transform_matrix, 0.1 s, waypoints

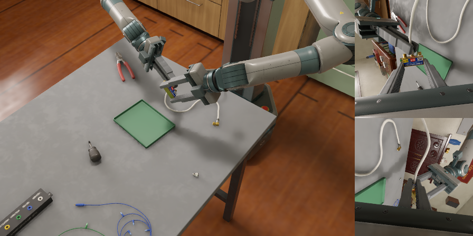R 624 175 134, 19 95 -23, -9 25 96, 10. L 668 198 137, 27 -77 -58, -19 55 -81, 54. Camera 1288 821 1020, -48 -45 -76, -69 72 0
right matrix: -0.978 -0.088 0.192 0.624 0.165 0.251 0.954 0.175 -0.132 0.964 -0.231 0.134; gripper: 0.010
left matrix: -0.943 -0.195 0.271 0.668 -0.334 0.550 -0.765 0.198 0.000 -0.812 -0.584 0.137; gripper: 0.054

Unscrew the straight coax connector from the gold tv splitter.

right matrix: -0.958 -0.185 0.217 0.625 0.093 0.519 0.850 0.175 -0.270 0.835 -0.480 0.135; gripper: 0.000
left matrix: -0.940 -0.274 0.202 0.670 -0.341 0.760 -0.554 0.197 -0.002 -0.590 -0.808 0.141; gripper: 0.044
